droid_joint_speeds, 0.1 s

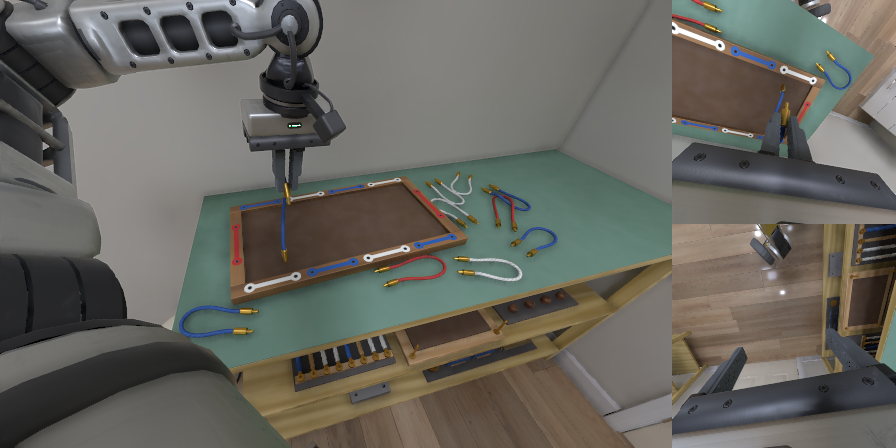R joints -3 134 6 132 -53 63 -109, 300 -290 1054, 0 0 -100, 56 83 0, 110. L joints 132 66 -115 120 -74 104 -69, 345 315 1083, -3 18 -98, -87 48 12, 11. Torso joints 419. Base. Head 35 41. Camera 108 49 1300, 61 44 -66, 58 -81 0

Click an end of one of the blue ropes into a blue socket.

[0.01, -0.01, -0.01, 0.00, -0.01, 0.00, -0.01, 0.00, -0.15, -0.05, -0.09, -0.11, -0.61, -0.17, 0.16, 1.00, 0.000, 0.000, 0.000, 0.00, 0.00, 0.00]
